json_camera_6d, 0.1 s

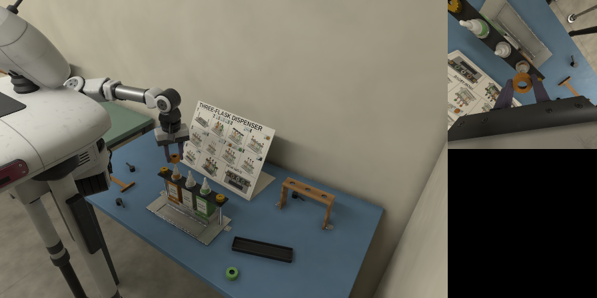R -178 30 1094, 0 83 55, -93 20 -30, 36. Base. Camera 852, -1 -83 -56
{"arm": {"position": [-0.178, 0.030, 1.094], "rotation": [0.358, 0.517, -0.778, -0.934, 0.202, -0.295], "gripper": 0.036}, "base": [0.000, 0.000, 0.000]}

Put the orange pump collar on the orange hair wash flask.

{"arm": {"position": [-0.177, 0.047, 1.101], "rotation": [0.356, 0.517, -0.778, -0.934, 0.201, -0.294], "gripper": 0.031}, "base": [0.000, 0.000, 0.000]}
